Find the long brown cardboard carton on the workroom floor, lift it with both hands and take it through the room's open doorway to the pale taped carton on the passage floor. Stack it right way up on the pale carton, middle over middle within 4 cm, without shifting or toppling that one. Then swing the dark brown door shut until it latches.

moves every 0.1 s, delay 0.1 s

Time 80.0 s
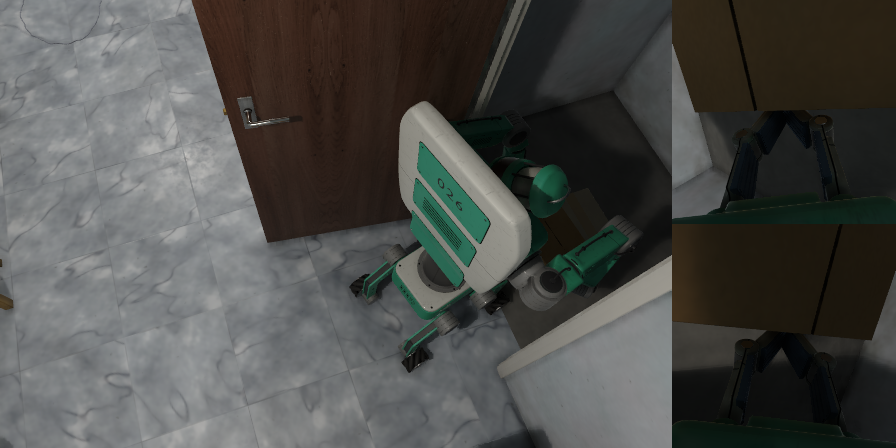C566 R749999427531579553576446536000e732881414 L713999506560579491424554464000e662882515

B565482499
B561483499
B558484500
B553485500
B548487499
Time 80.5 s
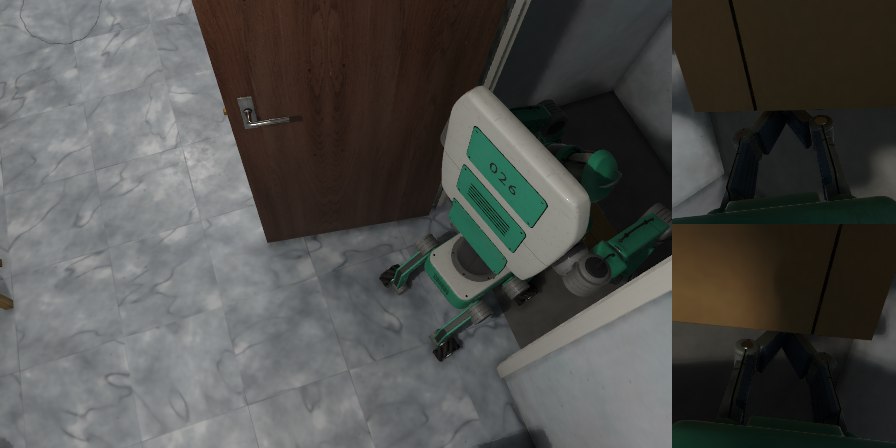C566 R778999437531579553576446536000e758881422 L742999515560579491424554464000e687882523

B542488499
B536490500
B530492500
B524493500
B518495500
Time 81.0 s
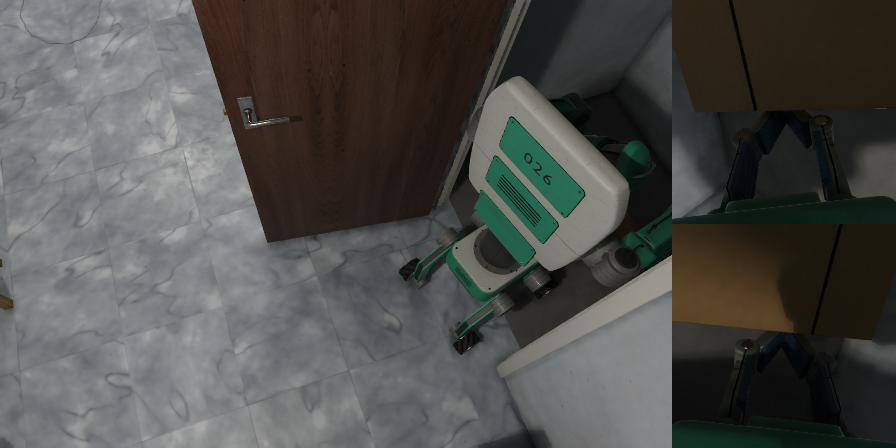C566 R799999443531579553576446536000e778880429 L763999522560579491424554464000e708882530

B511497500
hold
hold
hold
hold
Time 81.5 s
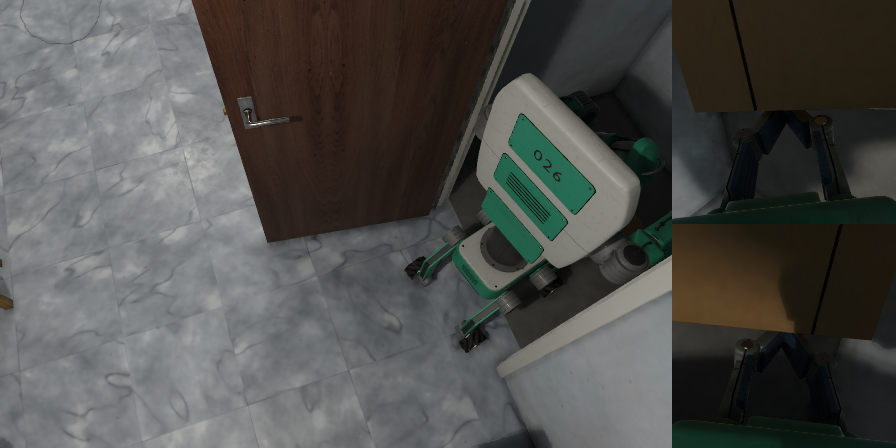C566 R804999445531579553576446536000e784880430 L768999523560579491424554464000e713882531

hold
R498497503 L501498496
R495497509 L503498490e500503499
R493497515 L506497485e499502500
R492497516 L506497484
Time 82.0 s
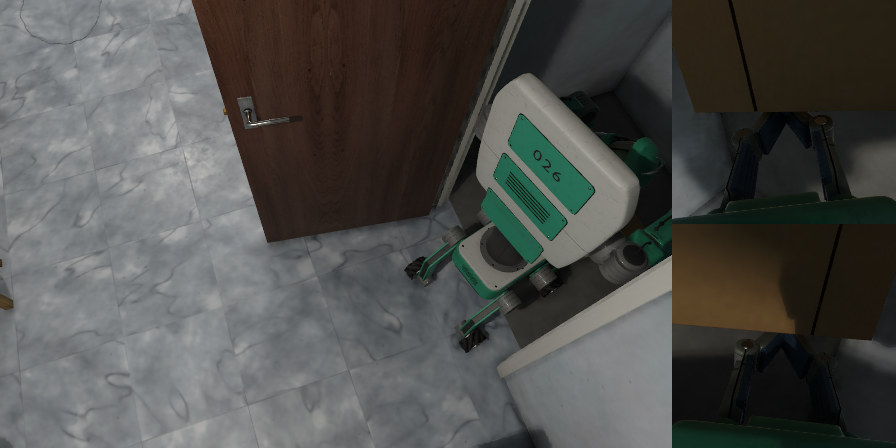C566 R804999445532580552576446536000e783880431 L768999523560580492424554464000e713882531

hold
hold
hold
R490502523 L501501494
R485506531 L496506503
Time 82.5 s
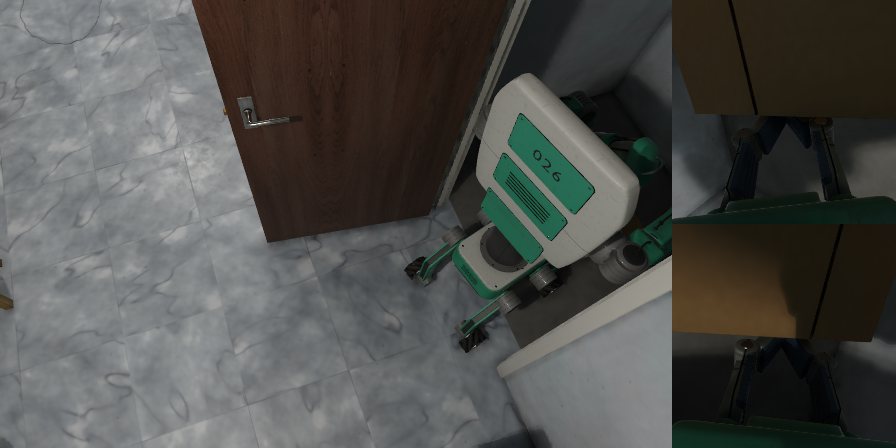C566 R803999445532580551576446536000e783880432 L768999523560580493424554464000e713882531

R480510540 L491511512
R479512543 L490513514
R480514541 L492514513
R482514534 L495515506
R487513526 L499514498
